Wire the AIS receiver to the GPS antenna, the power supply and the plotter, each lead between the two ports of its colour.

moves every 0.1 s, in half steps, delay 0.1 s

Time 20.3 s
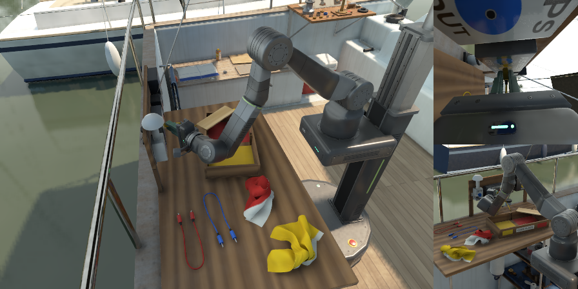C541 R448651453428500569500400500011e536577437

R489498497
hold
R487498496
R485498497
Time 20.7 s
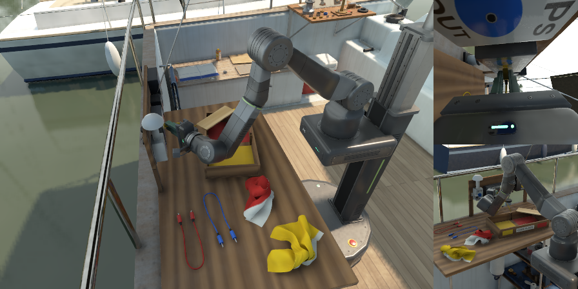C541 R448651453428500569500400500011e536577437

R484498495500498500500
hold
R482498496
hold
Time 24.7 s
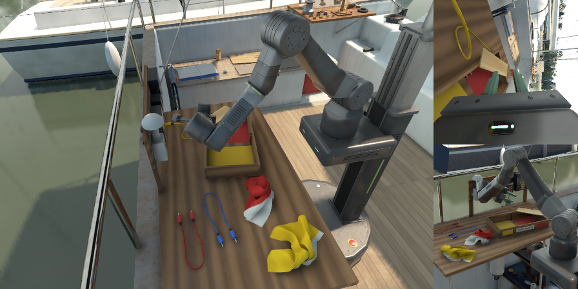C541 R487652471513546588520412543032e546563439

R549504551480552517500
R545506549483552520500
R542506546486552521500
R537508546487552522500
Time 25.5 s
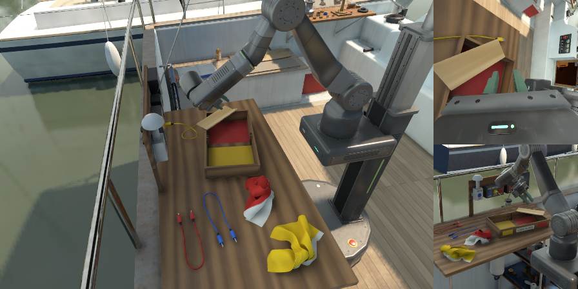C541 R504656492548573548574437523032e548555461

R520518544500550527500
R516518544505552527500
R511518544508552525500
R507522544510550524500
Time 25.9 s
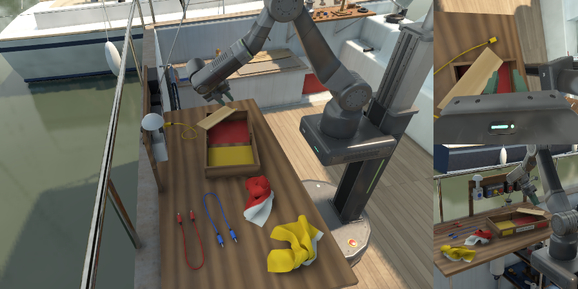C541 R508660502548582531588453489032e549553471

R507524544512550523500
R507522544515550521500
R505522545517550520500
R504522547521550519500
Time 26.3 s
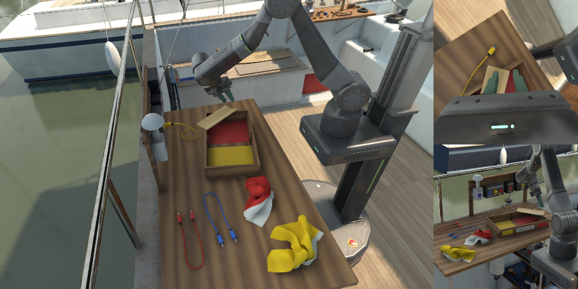C541 R509665512543588522583471452032e549553478

R506520546522550516500
R505520545522548513500
R506520542522544509500
R508528537521538505500
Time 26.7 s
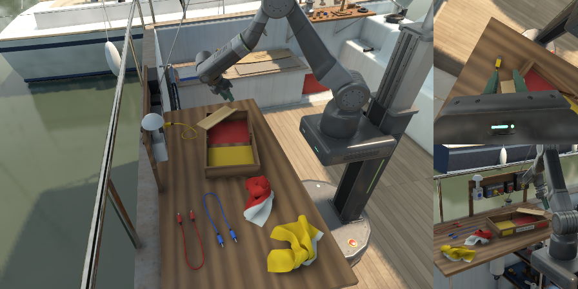C541 R509670522541589520561490421032e547556484

R510534529516530505500
R509540518510518502500
R509540509
R508532503501500502500
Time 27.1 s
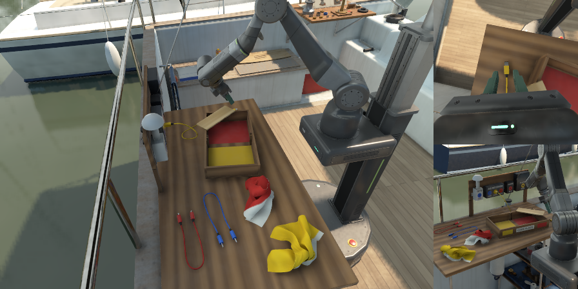C541 R511678528544588521545499411032e542562488

R507520501501500502500
hold
R501502497
hold
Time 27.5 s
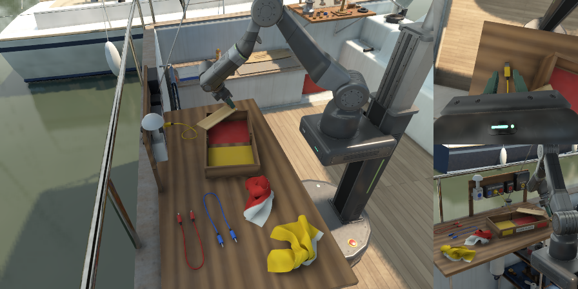C541 R512682529543588521544499410032e541563488

hold
hold
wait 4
R504500498503508496500
R505502497504514491500
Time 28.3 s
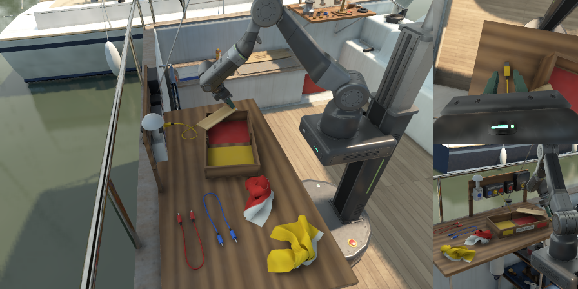C541 R512682528545587521543500409032e541563488

R504504498505518488500
R504506498504520487500
R506506499504520487500
R506504499504520487500
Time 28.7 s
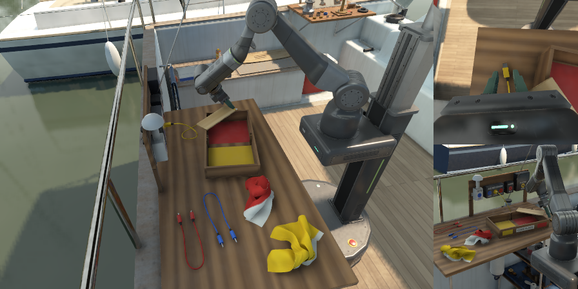C541 R512684528556582516529499404032e536569490

R504502498504520487500
R504504498504520487500
R504504498503520485500
R505506497502518486500
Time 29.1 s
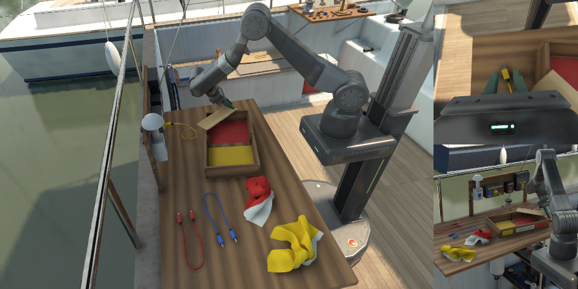C541 R513685528566575509514500401032e532576492

R507512496501516488500
R508518498502514490500
R508520498
R506516499
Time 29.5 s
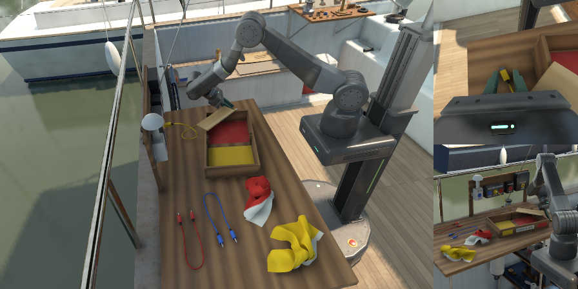C541 R514689528572569503504500400032e529582494

R505508497
R504502498
hold
hold
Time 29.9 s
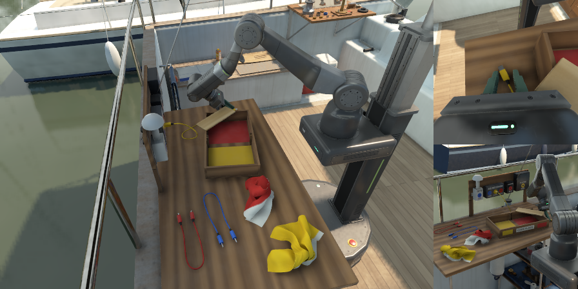C541 R514690528572570503505500400032e529583495

hold
R502498499500500500468
hold
hold
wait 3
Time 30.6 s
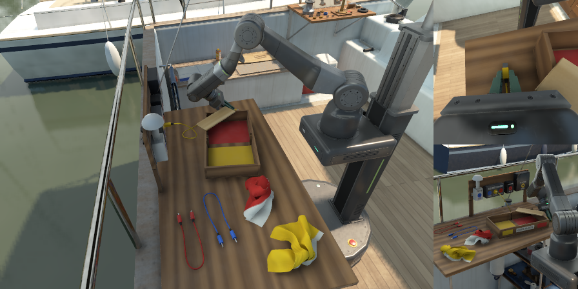C541 R514690528572570503505500400014e529583495

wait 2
R499476498
R496450497
R491428496497498504500
R488418495494492505500
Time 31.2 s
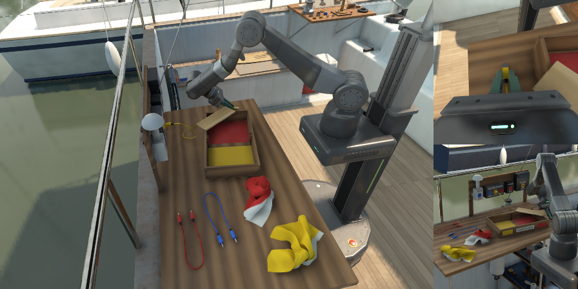C541 R513683528571570503505500400014e532577494

R483428493487482514500
R479446490478472523500
R478468487471466526500
R479482486468464525500
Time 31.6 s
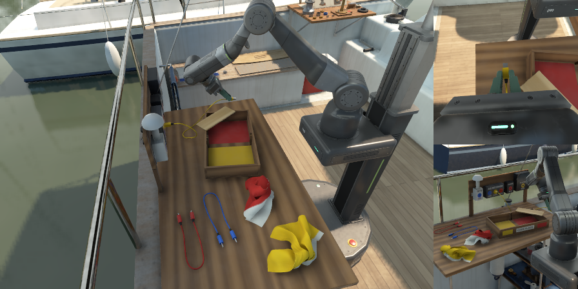C541 R509669526561579504522488403014e539566491

R481488485466464522500
R481486485467464519500
R479486486470462520500
R478486484470460520500
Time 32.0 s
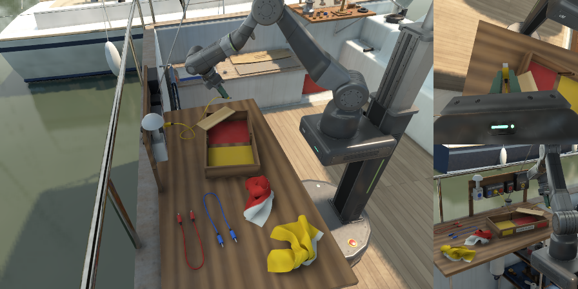C541 R504666523547588498550472418014e544560490

R478484484472458521500
R477482485475458522500
R477482485476458523500
R475482486479458524500
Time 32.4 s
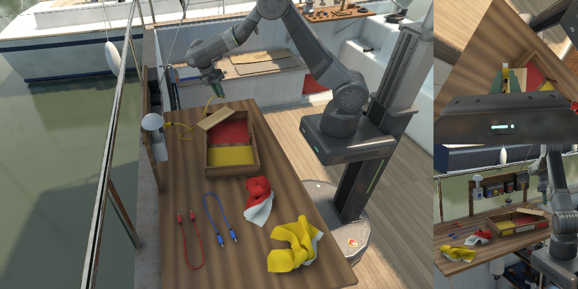C541 R498663520534594493577468445014e548556489

R475482486480458526500
R472482485482456527500
R473482487484456526500
R473480487487456527500
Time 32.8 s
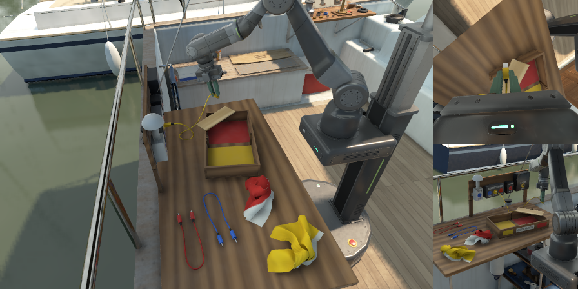C541 R492660517518597488595479479014e552553489

R471480488490454528500
R469480489492454529500
R470480490493456530500
R471482492496456531500
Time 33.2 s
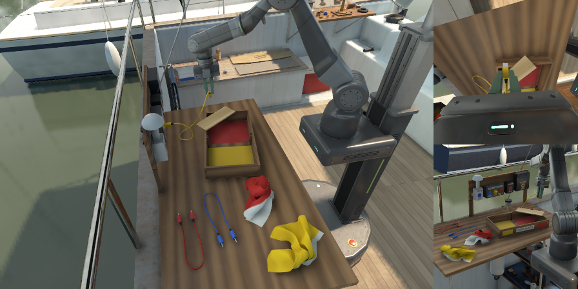C541 R485656515503599484599500514014e556550488

R471482492498456530500
R471480492500456531500
R471480492504456529500
R472482494507456530500
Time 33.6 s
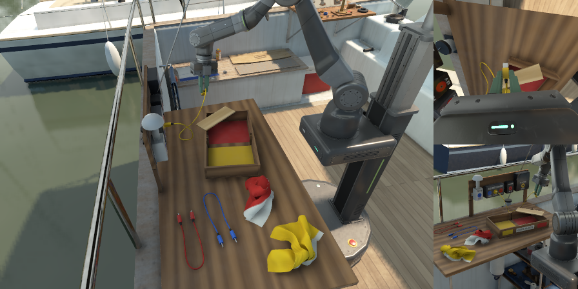C541 R478652514485597481586522545014e559547488

R470482495509456531500
R472480498512458532500
R473480500515460533500
R473482500516460532500
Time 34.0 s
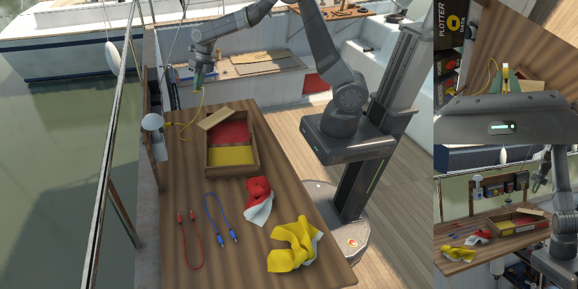C541 R471648513469593481560535572014e561545488

R474482502518460531500
R475482504521462532500
R476482506524462530500
R477482507528464528500
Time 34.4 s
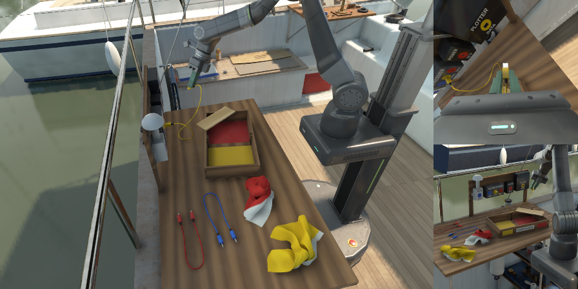C541 R465645514453587482527533590014e563544488

R480482508531466529500
R480480510532468531500
R478482509530470532500
R472490507527472531500
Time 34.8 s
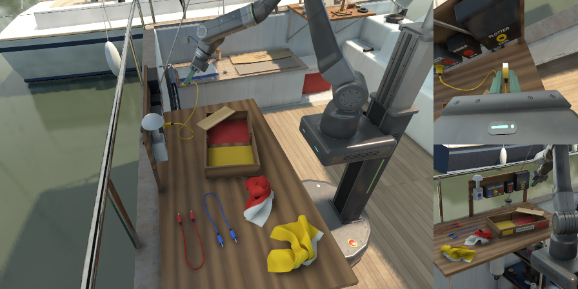C541 R460641516438578488497514599014e565543488

R460512500519478524500
R450532494511486517500
R453538491505492509500
R462530492
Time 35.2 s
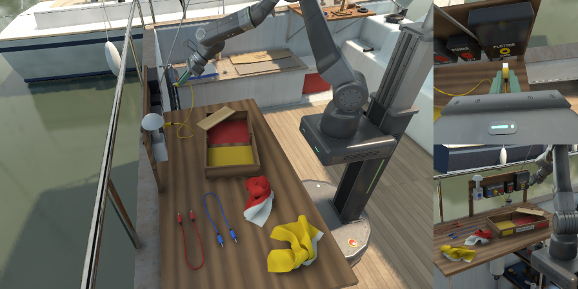C541 R450645516428569487482500598014e558548490

R477520494
R488512495
R495504496
hold
